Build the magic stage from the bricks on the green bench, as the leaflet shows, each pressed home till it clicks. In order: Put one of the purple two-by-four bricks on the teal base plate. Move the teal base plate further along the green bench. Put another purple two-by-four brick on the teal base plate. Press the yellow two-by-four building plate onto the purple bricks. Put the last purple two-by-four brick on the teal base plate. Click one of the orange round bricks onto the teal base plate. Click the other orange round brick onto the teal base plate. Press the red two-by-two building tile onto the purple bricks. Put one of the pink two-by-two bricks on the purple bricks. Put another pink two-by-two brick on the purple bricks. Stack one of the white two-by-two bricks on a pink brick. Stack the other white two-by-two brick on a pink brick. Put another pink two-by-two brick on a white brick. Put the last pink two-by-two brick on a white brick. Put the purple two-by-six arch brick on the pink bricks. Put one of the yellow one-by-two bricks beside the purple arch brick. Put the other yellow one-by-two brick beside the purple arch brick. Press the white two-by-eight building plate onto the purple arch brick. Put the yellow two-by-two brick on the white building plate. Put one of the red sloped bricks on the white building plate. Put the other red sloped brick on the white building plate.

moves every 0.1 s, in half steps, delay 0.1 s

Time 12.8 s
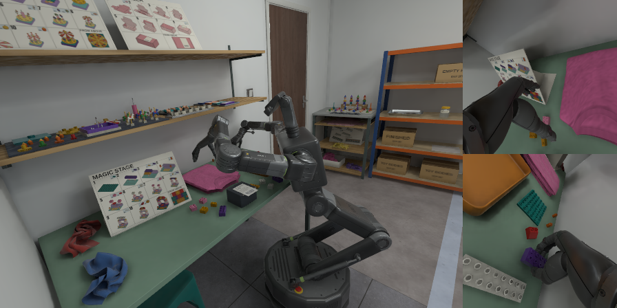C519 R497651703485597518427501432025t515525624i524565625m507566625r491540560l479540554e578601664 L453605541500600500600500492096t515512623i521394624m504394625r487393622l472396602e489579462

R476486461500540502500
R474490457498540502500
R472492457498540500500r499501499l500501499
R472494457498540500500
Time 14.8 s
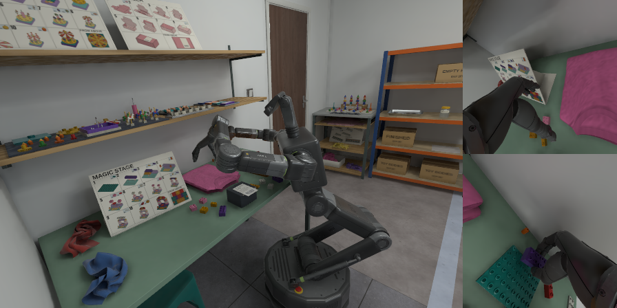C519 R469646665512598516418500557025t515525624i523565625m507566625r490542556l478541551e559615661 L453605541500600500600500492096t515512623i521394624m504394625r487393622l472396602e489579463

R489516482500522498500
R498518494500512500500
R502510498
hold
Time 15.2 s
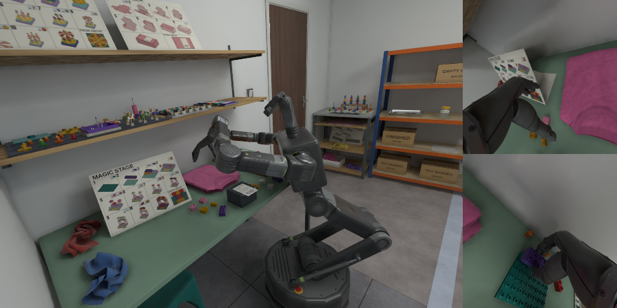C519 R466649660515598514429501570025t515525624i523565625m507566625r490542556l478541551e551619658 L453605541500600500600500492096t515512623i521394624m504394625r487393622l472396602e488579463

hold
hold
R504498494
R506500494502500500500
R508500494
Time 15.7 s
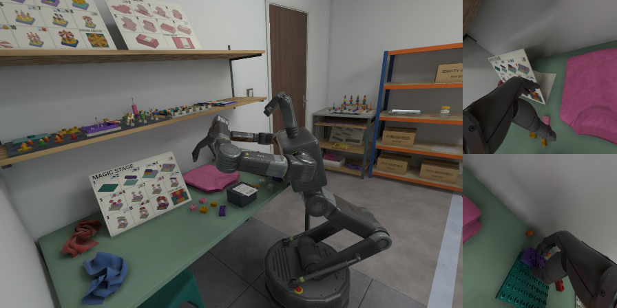C519 R466650660515598514429501571025t515525624i523565625m507566625r490542556l478541551e551620658 L453605541500600500600500492096t515512623i521394624m504394625r487393622l472396602e488579463

R506500494
R504506496500502500500
R502512498
R502512498
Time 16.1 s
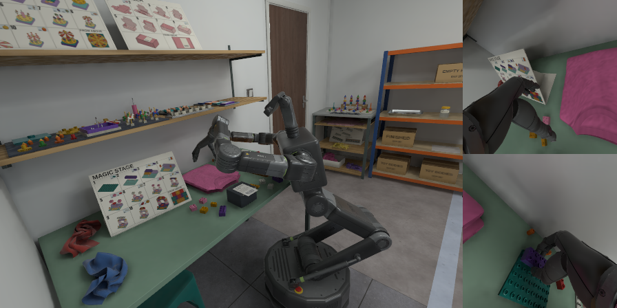C519 R467651659515598515430500571025t515525624i523565625m507566625r490542556l478541551e552620658 L454605541500600500600500492096t515512623i521394624m504394625r487393622l472396602e488579463

R502508498
R502508498
R502514498
R502518498
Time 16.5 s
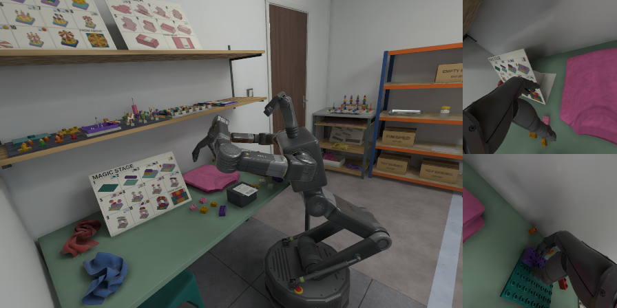C519 R467653659515598515430500571025t515525624i523565625m506566625r490542556l478541551e552620658 L454605541500600500600500492096t515512623i521394624m504394625r487393622l472396602e488579463

R502522498
R502526498
R502530498
hold
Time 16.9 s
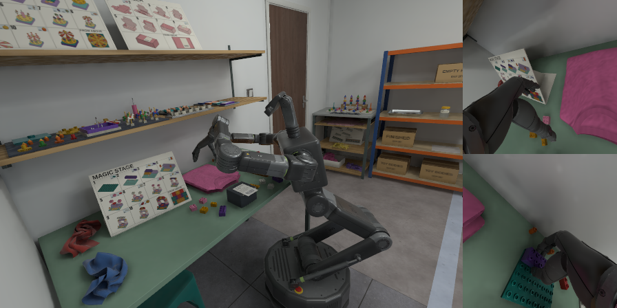C519 R467654659514598515430499572025t515525624i523565625m506565624r490542556l478541551e552621658 L454605540500600500600500492096t515512623i521394624m504394625r487393622l472396602e488579463

hold
R502514498
R502504498
R502502498
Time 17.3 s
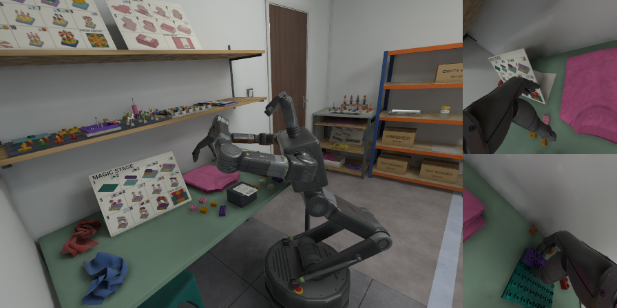C519 R467654659514598514430500572025t515525624i523565625m506565624r490542556l478541551e552621658 L454605540500600500600500492096t515512623i521394624m504394625r487393622l472396602e488579463

hold
hold
hold
hold
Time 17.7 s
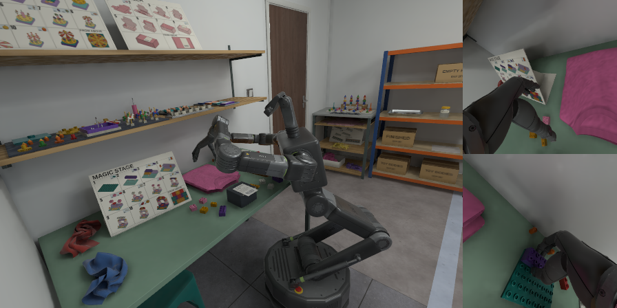C519 R467654660515598514430500571025t515525624i523565625m506565625r490542556l478541551e552621658 L454605541500600500600500492096t515512623i521394624m504394625r487393622l472396602e488579463

R502508498
R502514498
R502520498
R500528498
R500534498
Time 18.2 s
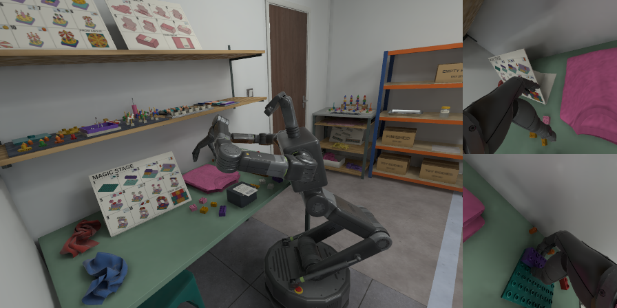C519 R467654660514598515430499571025t515525624i523565625m506565624r490542556l478541551e552621658 L454605540500600500600500492096t515512623i521394624m504394625r487393622l472396602e489579463

R502540498
hold
R502542498
hold
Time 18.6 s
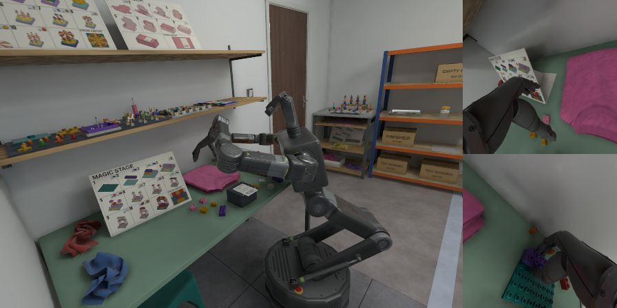C519 R467654659514598514431499572025t514525624i523565625m506565624r490542556l478541551e552621657 L454605540500600500600500492096t515512623i521394624m504394625r487393622l472396602e488579463

hold
hold
R502538498
R502522498
R502506498
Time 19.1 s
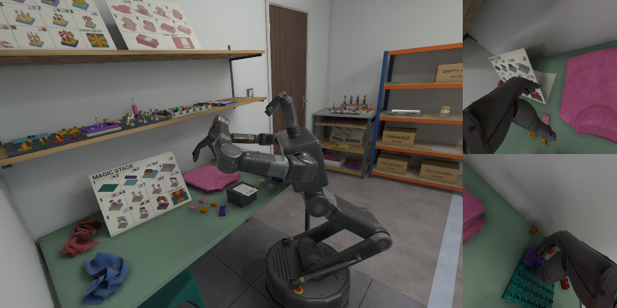C519 R467654659514598514431500572025t514525624i523565625m506565624r490542556l478541551e552621657 L454605540500600500600500492096t515512623i521394624m504394625r487393622l472396602e488579463

R502502498
hold
hold
hold
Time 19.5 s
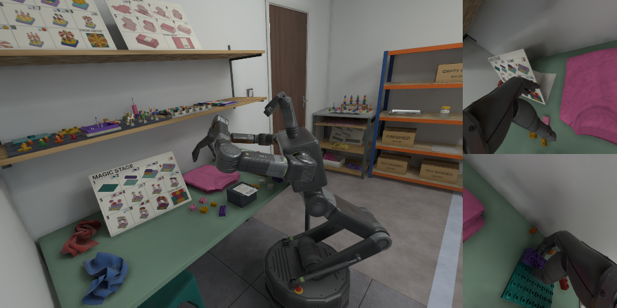C519 R467654660515598514430500572025t515524624i523565625m506565624r490542556l478541551e552621657 L453605541500600500600500492096t515512623i521394624m504394625r487393622l472396602e488579463

hold
Rt501518496i499491498m500492498
R502502498t499500500i500499500m500499500
Rt500499500i500501500m500501500
R502500498t500499500i500501500m500501500
R502494496t500499500i500502500m500502500
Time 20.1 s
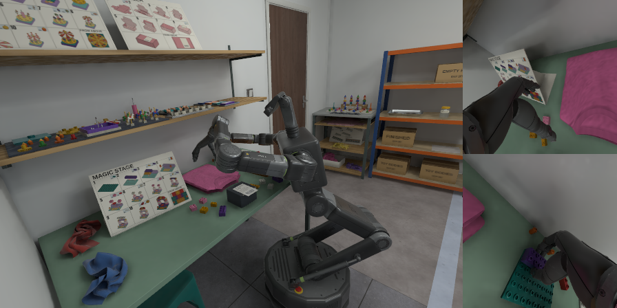C519 R467654660515598514430500571029t514522624i523566625m506566625r490542556l478541551e552621658 L454605541500600500600500492096t515512623i521394624m504394625r487393622l472396602e488579463

R502486496t500498500i500503500m500503500
R502474498t501493500i500509500m500509500r500500503l500500502
R502468498t501494500r500499504l500499503
R502476498t501497500r500497505l501498506
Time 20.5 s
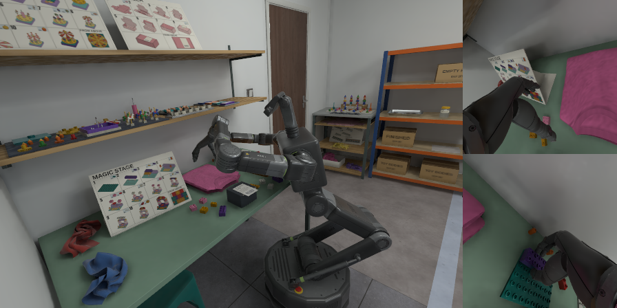C519 R467652659515598514430500571036t514520624i523570626m507571625r490542557l478541551e551621658 L454605541500600500600500492096t515512623i521394624m504394625r487393622l472396602e488579463

Rr500499505
Rt500501500r500500504l500500503
Rr500501503l500500502
Rr500500502l500500502
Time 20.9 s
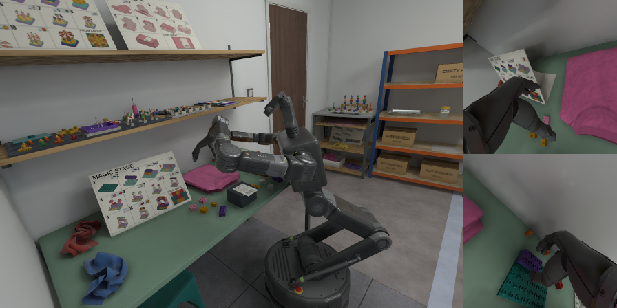C519 R467649659515598514430500571044t515516624i523576626m507576625r490540563l479540557e551620658 L454605541500600500600500492096t515512623i521394624m504394625r487393622l472396602e489579463

Rr500500502
R504498498498500502500
R514494489489498513500
R525490479479496521500
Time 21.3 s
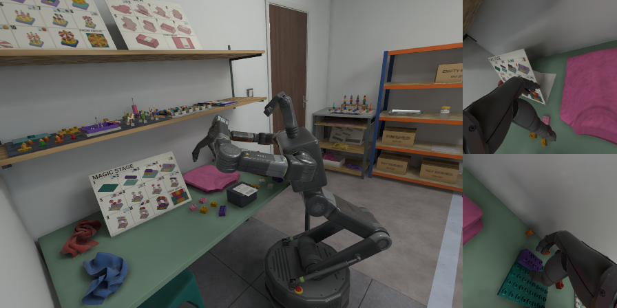C519 R467649659514598513430500571044t515517624i523576626m507576625r490541566l479540559e551620658 L453605541500600500600500492096t515512623i521394624m504394625r487393622l472396602e489579463

R533488472479498521500
R531492471485498515500
R519496479490500508500
R508498490
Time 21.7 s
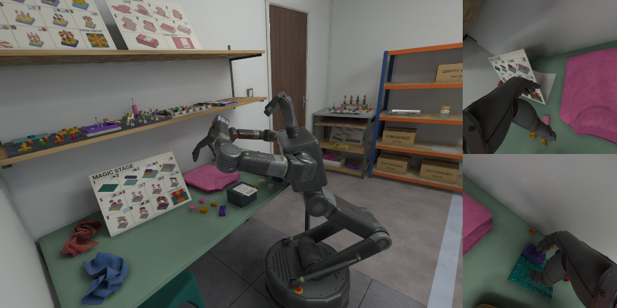C519 R472648654501600501428500570044t515517624i523576626m507576625r490541566l479540559e562615661 L454605541500600500600500492096t515512623i521394624m504394625r487393622l472396602e489579463

hold
hold
hold
hold
R502500500
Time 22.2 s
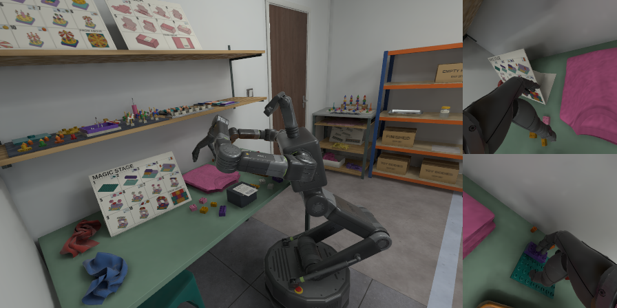C519 R472648653500600500429500570044t515517624i523576626m507576625r490541566l479540559e564615662 L454605541500600500600500492096t515512623i521394624m504394625r487393622l472396602e488579463

R502504500
R502508500
R502508498
R502510498
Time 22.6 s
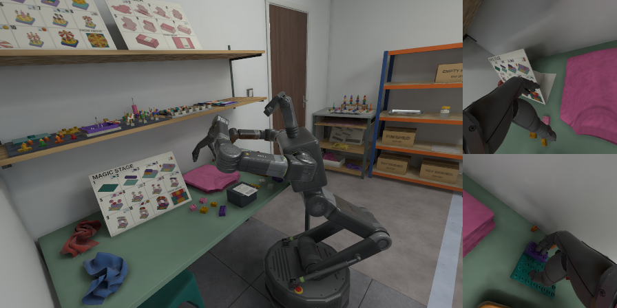C519 R473649653500600500429500570044t515517624i523576625m507576625r490541566l479540559e564615662 L454605541500600500600500492096t515512623i521394624m504394625r487393622l472396602e488579463

R502512498i501501500
R502516498
R502520496m500501501
R502524496e500498500
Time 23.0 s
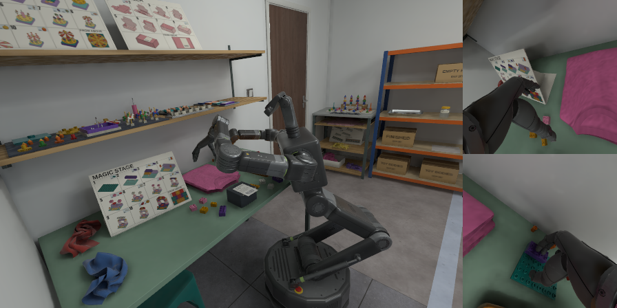C519 R472650654499600501429499570043t515517624i523575625m506575624r490541566l479540559e565615662 L454605540500600500600500492096t515512623i521394624m504394625r487393622l472396602e488579463

R504528496i501503500
R504530498m500502502
R504534496i501504501
R504538496i501505501m499504503
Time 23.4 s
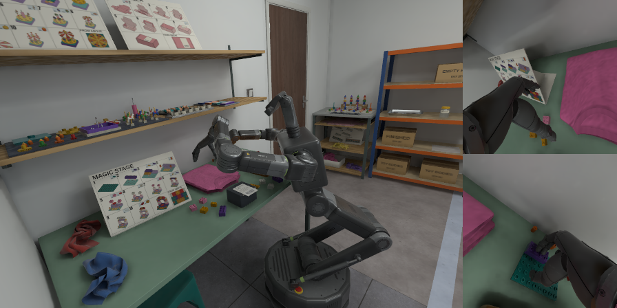C519 R472650654497600502429497570042t515517624i524574624m507575624r490541566l479540559e565614662 L454605540500600500600500492096t515512623i521394624m504394625r487393622l472396602e488579463

R500500500500500500500 L498500502
Ri501506502m499505504 L498500502
Ri501505501
Ri500503501
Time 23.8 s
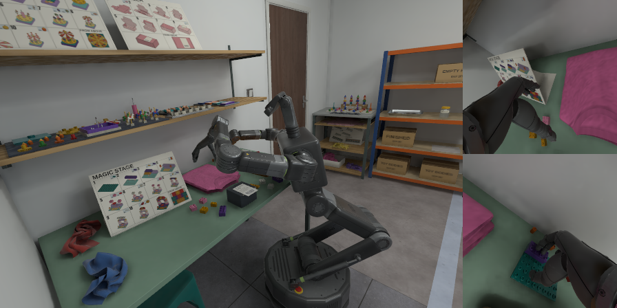C519 R472650654496600503429495570045t515517624i524577626m506577626r490541566l479540559e565614662 L453606541500600500600500492096t515512623i521394624m504394625r487393622l472396602e488579463

R504504498m500503501
Ri500502500
R502504500
R502492500i500501500m501501500
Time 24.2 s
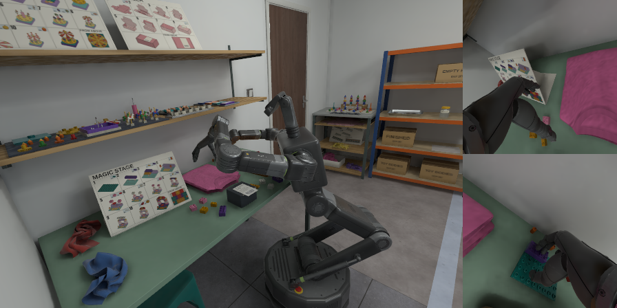C519 R472650654496600503429495570046t515517624i524578626m506578626r490541566l479540559e565613662 L454605541500600500600500492096t515512623i521394624m504394625r487393622l472396602e488579463

R502478498
R502466498i499499500
R502460496i499497499m500499499
R502472496m500498499
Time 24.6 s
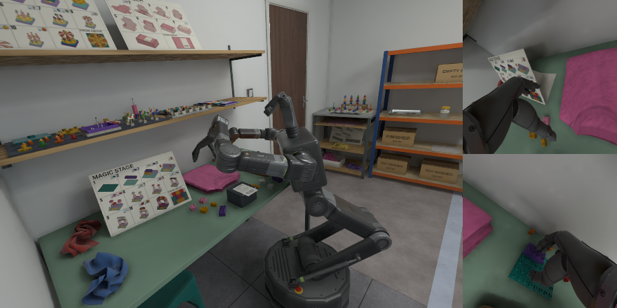C519 R472646654497600502429496570047t515517624i524579626m507579626r490541566l479540559e565613662 L453605541500600500600500492096t515512623i521394624m504394625r487393622l472396602e488579463

hold
hold
hold
hold
R477506519509502488500t500496500i500504500m500504500
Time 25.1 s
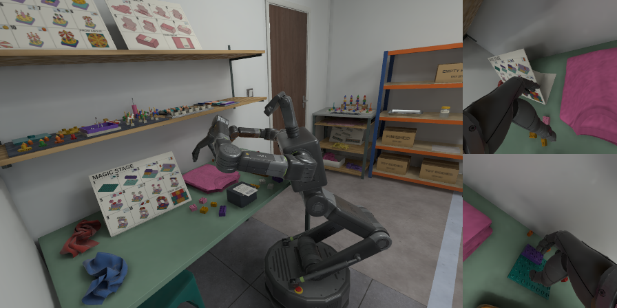C519 R472644654497600502429497570045t515517624i523576625m507577626r490541566l479540559e564613662 L453605541500600500600500492096t515512623i521394624m504394625r487393622l472396602e489579463

R456514536519504475500
R459514526521506471500
R480504507517506475500
R498496498511502487500
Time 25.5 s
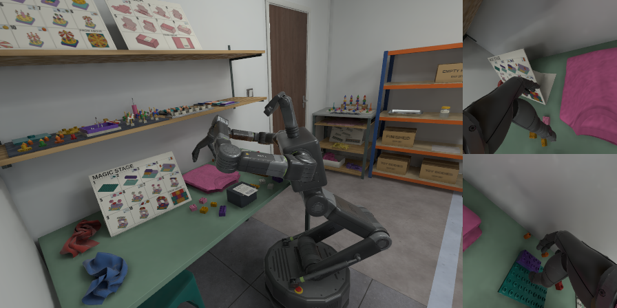C519 R466646659513598512431500572052t515513624i523580625m507581626r490541566l479540559e552619658 L453606541500600500600500492096t515512623i521394624m504394625r487393622l472396602e489579463

R504494498506500496500
hold
hold
hold
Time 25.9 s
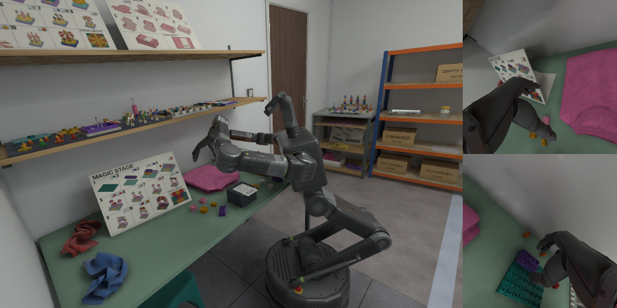C519 R466646660517597515431500573052t515513624i523580625m507581626r490541566l479540559e548620657 L454605541500600500600500492096t515512623i521394624m504394625r487393622l472396602e489579463

hold
R500512498t500504500i500497500m500497500
R500526498t500506500i500495500m500494500
R502534498
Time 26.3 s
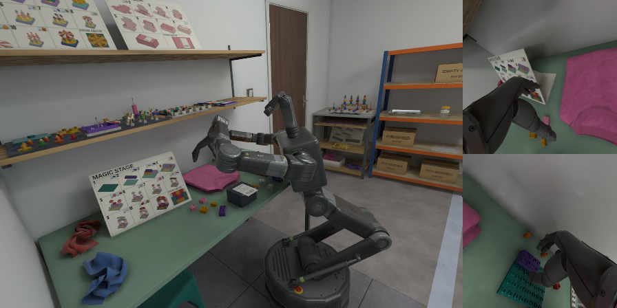C519 R466647660517597515431500572049t515515624i523579625m507579626r490541566l479540559e548620656 L453605541500600500600500492096t515512623i521394624m504394625r487393622l472396602e489579463

R502528498t500504500i500496500m500494500
R502518498t500504500i500496500m500494500
R502510498i500496500m500494500
Rt500504500i500496500m500494500
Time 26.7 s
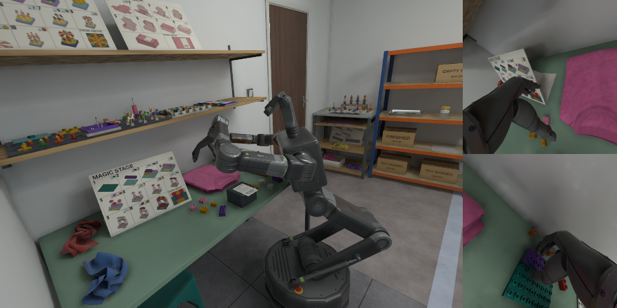C519 R466653659517597515431500573036t515521624i523573625m507571626r490541566l479540559e549622656 L453605541500600500600500492096t515512623i521394624m504394625r487393622l472396602e489579463

Rt500504500i500496500m500494500
Rt500504500i500496500m500494500
Rt500499500i500496500m500499499
Ri500496500
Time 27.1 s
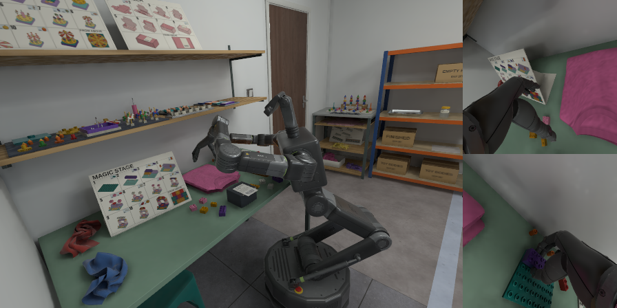C519 R466653659517597515431500573029t515523625i523568625m507567626r490541566l479540559e549622656 L453605541500600500600500492096t515512623i521394624m504394625r487393622l472396602e489579463

Ri500496500
Rt500501500i500498500
Rt501515497i500496499m499494498r500500499
Rt502527492i499490497m499488496r500500497l500500498
R502488498t503535487i498485494m499484493
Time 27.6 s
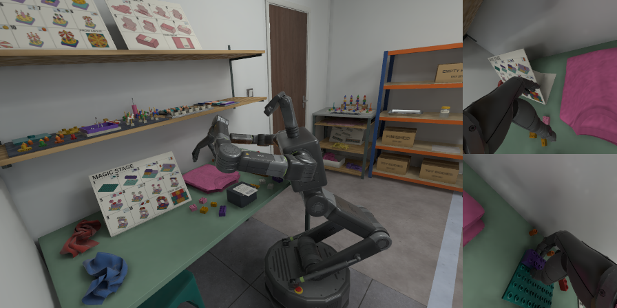C519 R466653659517597515431500573028t515522625i524565625m507566625r490541566l479540559e549622656 L453605541500600500600500492096t515512623i521394624m504394625r487393622l472396602e489579463

R502470498t503533488i498484494r500500497l501500497
R500450502500504500500t503533488i498483494m499483493r500500497
R496434506500508500500l501501498
R494430510500510500500r500500497l500500498e472478493
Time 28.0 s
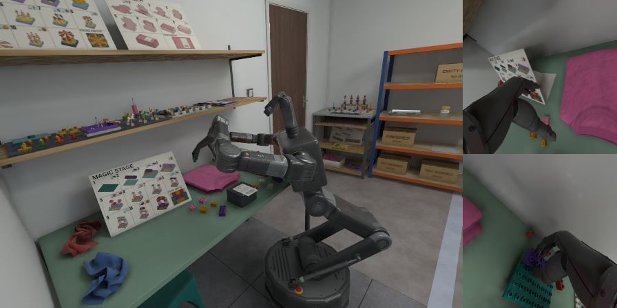C519 R466649660517597515432500573025t515525624i524565625m506565625r490541562l479540556e548621656 L453605541500600500600500492096t515512623i521394624m504394625r487393622l472396602e489579463

R495438512500510500500
R496452510500508500500r500501497l500500498
R498464508500506500500
R498474504r500501498l500501498
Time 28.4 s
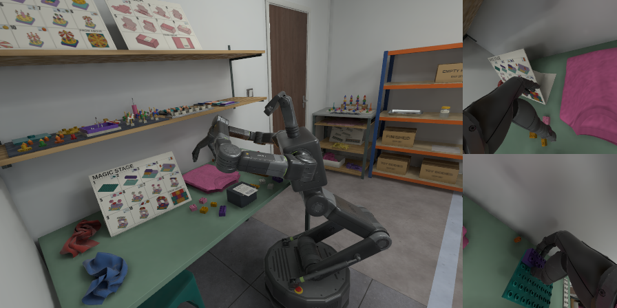C519 R464637662518597514437501577025t515525624i524565625m506565625r490541559l479540554e543617655 L453605541500600500600500492096t515512623i521394624m504394625r487393622l472396602e489579463

hold
Rr499501498l500501498
hold
hold
B500502500
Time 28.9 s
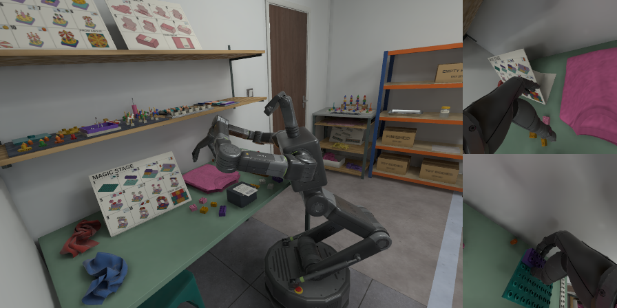C519 R464634663518597513438501578025t515525624i524565625m506565625r490542556l478541551e542616655 L453605541500600500600500492096t515512623i521394624m504394625r487393622l472396602e489579463

B501507501
B501514503
B502522504
R502494494 B503529505
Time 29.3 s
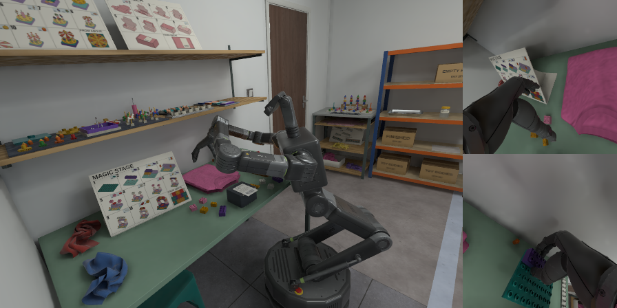C519 R463635660518598513438501578025t515525624i524565625m506565625r490542556l478541551e541616652 L453605538500600499600500493096t515512623i521394624m504394625r487393622l472396602e488579459

B504536506
B504542508
B504548509
B504553510
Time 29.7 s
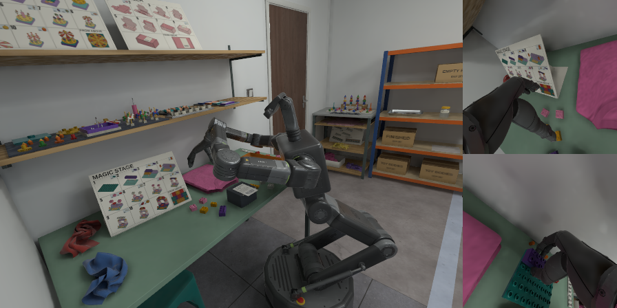C519 R458635642517597514436501577025t515525624i524565625m506565625r490542556l478541551e536616636 L450605520500600500600500494096t515512623i521394624m504394625r487393622l472396602e487579442

B505559511
B506562511
B506566512
B506569512
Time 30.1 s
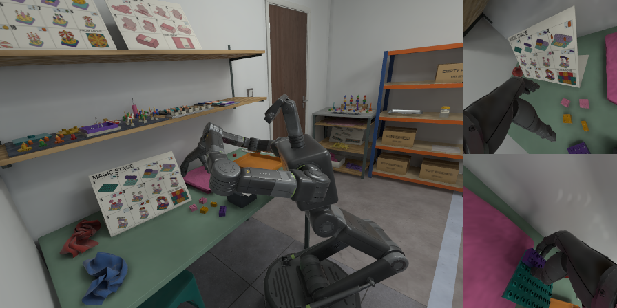C519 R450634613517598514434500575025t515525624i524565625m506565625r490542556l478541551e529616609 L446605491500600500600500498096t515512623i521394624m504394625r487393622l472396602e486579414

B506572513
B506571513
B506572513
B506571513
